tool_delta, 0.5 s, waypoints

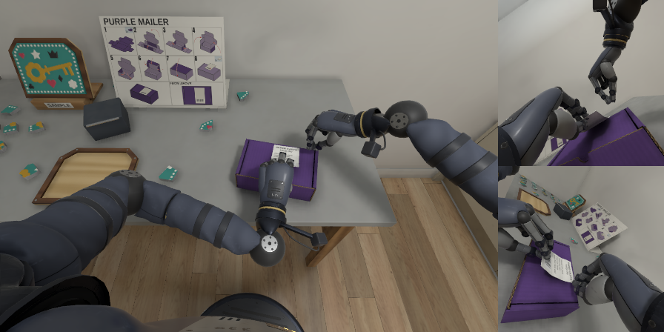R 174 480 416, -24 97 11, -77 -26 59, 0, tips 15 42 124, 24 50 125, 6 50 125, -10 42 61, -22 40 55. L 92 483 352, 18 53 83, -7 85 -53, 0, tips 14 -41 123, 24 -51 125, 6 -51 125, -10 -43 56, -22 -42 51. Base. Camera 601, 0 81 58, 100 0 0

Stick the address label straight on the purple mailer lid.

R520553540500500500500t500503500i500499500m501498499r500500500l501501500 L500502501500500500501t503483493i497510496m499511493r500500500l500500500 B500500500
